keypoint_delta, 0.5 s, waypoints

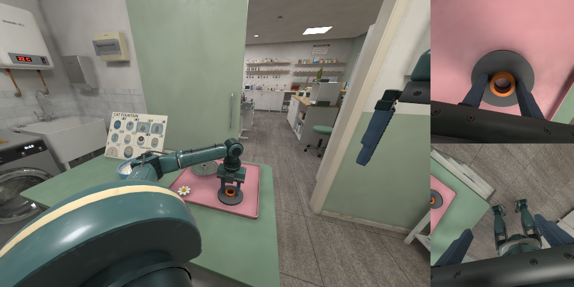R 241 96 123, 0 100 0, 59 0 -81, 110. L 65 445 480, -1 100 -1, 95 1 -31, 52. Base. Head 54 24. Camera 473, 0 41 91, 100 0 0

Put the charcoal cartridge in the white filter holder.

L499501500485499505518500495 B500500500
